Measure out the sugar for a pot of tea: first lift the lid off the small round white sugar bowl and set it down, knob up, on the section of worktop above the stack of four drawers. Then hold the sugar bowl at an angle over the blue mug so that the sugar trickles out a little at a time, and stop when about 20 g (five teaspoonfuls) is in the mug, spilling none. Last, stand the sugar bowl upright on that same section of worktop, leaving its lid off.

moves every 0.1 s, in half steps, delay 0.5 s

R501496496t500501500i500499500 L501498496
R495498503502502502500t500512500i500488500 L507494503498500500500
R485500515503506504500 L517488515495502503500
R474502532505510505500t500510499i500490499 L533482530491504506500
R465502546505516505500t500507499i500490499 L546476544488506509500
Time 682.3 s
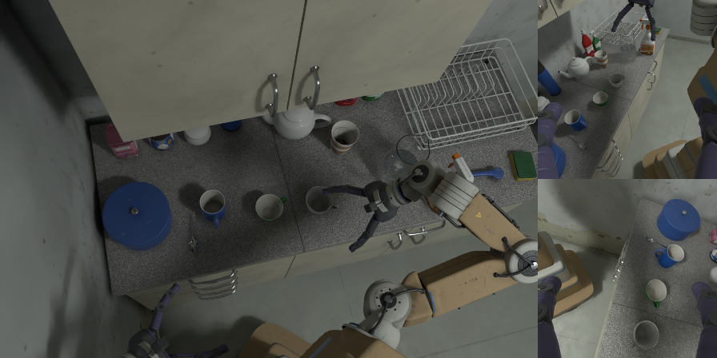C569 R558783334434573483457481588126t500426646i500574647e644747305 L480749273564550558565504424126t500575646i500426647e451713172

R458502552508518507500t500506500i500489500 L553474550486506509500
R456502552508518509500t500505500i500488500 L553472550486506509500
R464502542508516507500t500506500i500488500 L543476540489504506500
R473500528507512505500t500507500i500488500 L532482528493504506500
R484498513505508503500t500508500i500488500 L519488512496502503500
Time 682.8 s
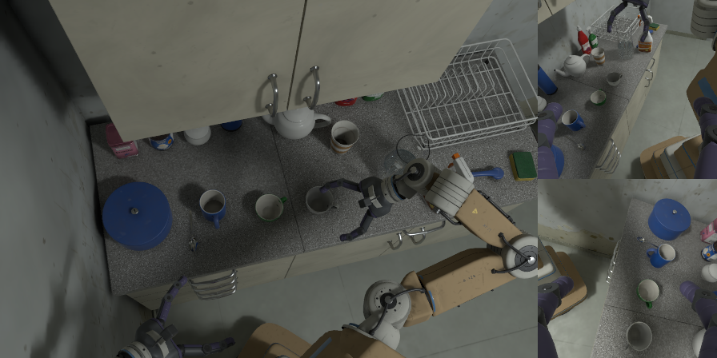C569 R553783341431572490464478591102t500440646i500558647e642748310 L485746279564556553563502422126t500575646i500426647e455711181

R493496504t500508500i500488500
Rt500508500i500489500
Rt500508500i500495500
Rt500509500i500496500
Rt500512500 L502498498
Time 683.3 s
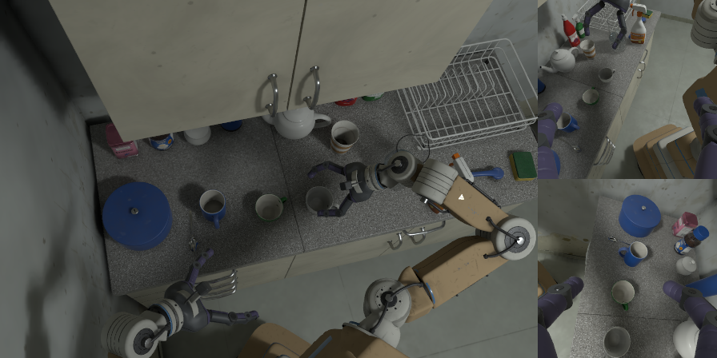C569 R544785353427568502477472593070t500452646i500538647e639750317 L496741289562565544560497420126t500575646i500426647e464712196

Rt500503500i500493499
R503494493t500503500i500499500
Rt500507499i500491498
Rt500515496i500481494
Rt500502500i500503500
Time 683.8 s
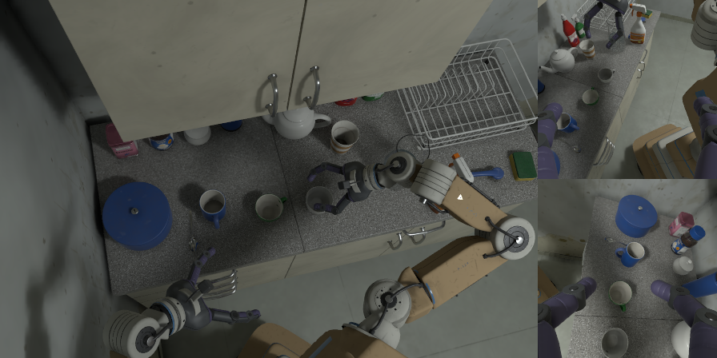C569 R544785353427568503477471593049t500465646i500530647e639750317 L496741289562564545560498420126t500575646i500426647e464712196

Ri500509502
hold
hold
R501502496e500504500 L501504496e503508505
R501512496e500512498 L501512496e504518507
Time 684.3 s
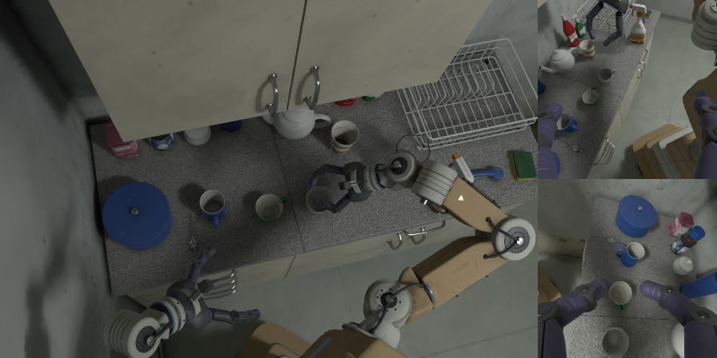C569 R544784352427568503477471593024t500477644i500517643e639750317 L495741289562564545560498420126t500575646i500426647e464712196

R501522496e500520498 L501522496e501528506
R501532496e500528498 L501532496e501538506
R501540496e500534498 L501540496e501544504
R499546496e500538498 L501548496e501546504
R500546498e500540498 L501548496e499544504
